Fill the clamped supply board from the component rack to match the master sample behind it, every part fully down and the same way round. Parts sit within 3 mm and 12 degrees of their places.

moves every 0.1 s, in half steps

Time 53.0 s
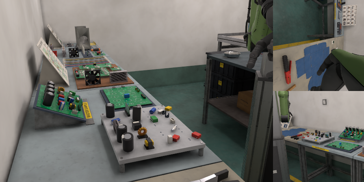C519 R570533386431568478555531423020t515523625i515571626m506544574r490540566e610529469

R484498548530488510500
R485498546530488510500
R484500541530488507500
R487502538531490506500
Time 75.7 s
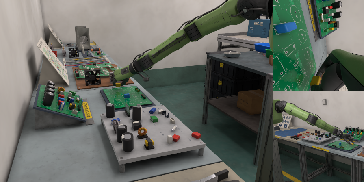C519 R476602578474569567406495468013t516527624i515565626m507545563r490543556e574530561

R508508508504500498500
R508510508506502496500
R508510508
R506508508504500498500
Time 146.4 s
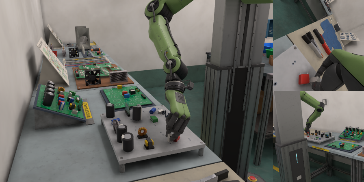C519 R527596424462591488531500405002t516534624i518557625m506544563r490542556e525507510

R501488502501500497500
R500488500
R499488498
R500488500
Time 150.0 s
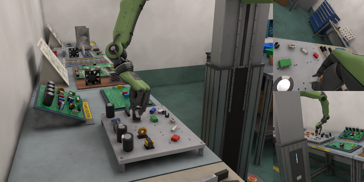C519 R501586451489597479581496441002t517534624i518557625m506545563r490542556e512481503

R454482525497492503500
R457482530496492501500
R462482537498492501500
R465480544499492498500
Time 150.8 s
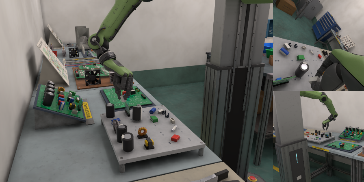C519 R488579469496596474586490450002t519534624i518557625m506545562r490543556e513482507

R507492561497498491500
R510496547499498490500
R511498532499500492500
R507500514t501518494
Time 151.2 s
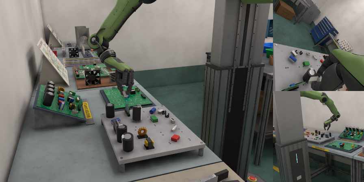C519 R490578478502596473586484451002t519534624i518557625m506545562r490543556e514484512

R504500505
hold
hold
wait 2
B500500497
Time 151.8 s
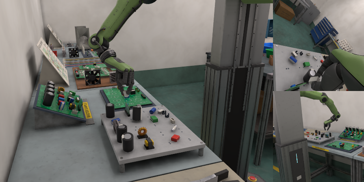C519 R490578478503596473586484451003t518534624i518557625m506545562r490543556e514484512

B500500489
B500500476
R499500503 B500500462
R500500504 B500500450
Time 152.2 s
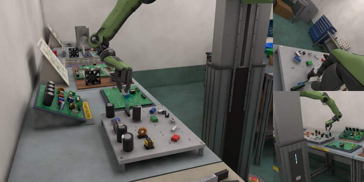C519 R488578487501596473583484446003t518534624i518557625m506545562r490543556e513484519

R500500504 B500500440
B500500431
B500500425
R501500502 B500500421
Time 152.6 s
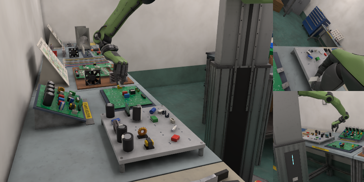C519 R483578515496596473571484431003t518534624i518557625m506545562r490543556e514484542

B500500420
Rt500518493 B500500421
R500498500 B500500424
B500500429
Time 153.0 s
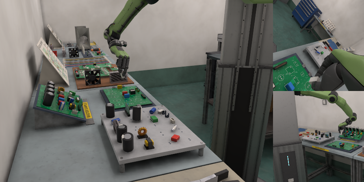C519 R484578550490596475553484417002t517534624i518557625m506545562r490543556e521484568

B500500437
B500500446
R500500497 B500500457
B500500469
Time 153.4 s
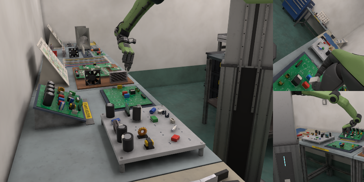C519 R490578574486596477539484409002t517534624i518557625m506545562r490543556e529484586

B500500483
R499500494
hold
hold
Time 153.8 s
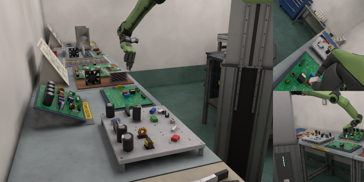C519 R491578577485596477536484408002t517534624i518557625m506545562r490543556e531484589

hold
hold
R502512497501502503500
R503526495500506507500
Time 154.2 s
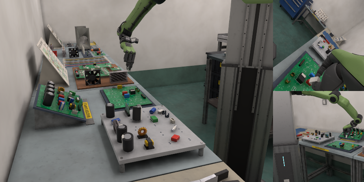C519 R491579577484596477536484408002t517534624i518557625m506545562r490543556e531485589

R505538492500508512500
R504544493503508514500
R505546492503510514500
R506548490503510514500
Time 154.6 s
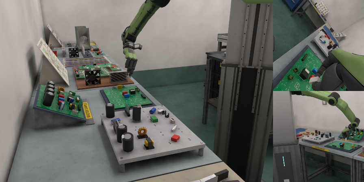C519 R492587575474595480531488406002t517534624i518557625m506545562r490543556e535489590

R509550489505510515500
R509548489505510515500t503518494
R505542492503510514500
R503534492503508511500
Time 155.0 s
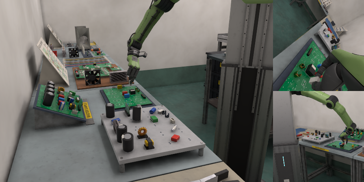C519 R493597573464592484525494403002t517534624i518557625m506545562r490543556e540495591

R500526493504506509500
R500520493503504507500
hold
hold
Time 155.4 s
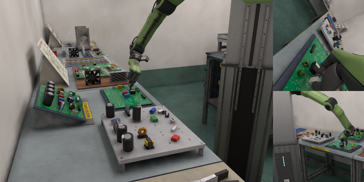C519 R493601572459590487523496403002t517534624i518557625m506545562r490543556e543499591

hold
hold
hold
R501500503
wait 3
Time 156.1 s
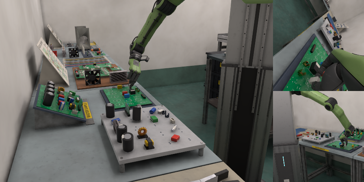C519 R493601573459590487523496403002t517534624i518557625m506545562r490543556e543499591

R500502500499500502500
R500506500500502504500
R500508500
R498506499501500503500
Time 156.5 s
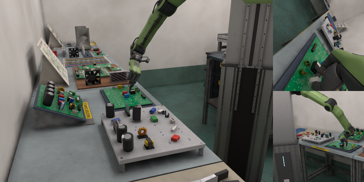C519 R493603573457589487522497402002t517534624i518557625m506545562r490543556e543500590

R499504497501500503500
R501504498
R503504499499500502500
R502504501
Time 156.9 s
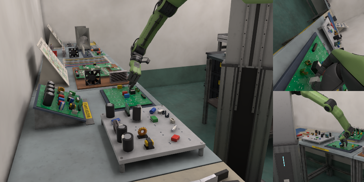C519 R493603572455589487522497402002t517534624i518557625m506545562r490543556e544501590

R502504501500500504500
R502506501
hold
R500502500
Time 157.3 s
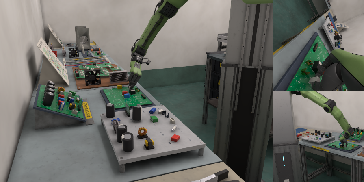C519 R493604572454588487522497402002t517534624i518557625m506545562r490543556e545502590

hold
hold
hold
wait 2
R502502501499500502500
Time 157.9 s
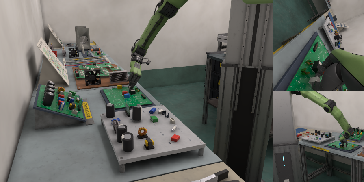C519 R493604572454588487522497402002t517534624i518557625m506545562r490543556e545502590

R502504501
hold
R501504503
R501504503502500501500
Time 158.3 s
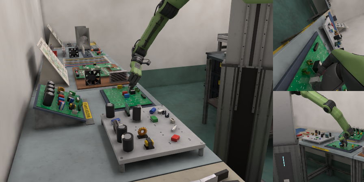C519 R493605572453587487522497402002t516534624i518557625m506545562r490543556e545503589

R501504503
R501504503500502500500
hold
R499500502500500500500
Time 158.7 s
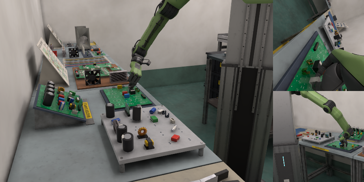C519 R493605572452587487521497402002t516535624i517557625m506545562r490543556e545504589

R501500503t505518493i502482493
hold
hold
hold
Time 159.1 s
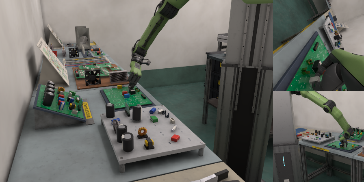C519 R493605572452587487522497402002t517535623i518558626m506545562r490543556e545503589

hold
R502498501501500498500t503514495i501483493
R501496503500500496500t501505499i500494498
Rt500499500i500501500
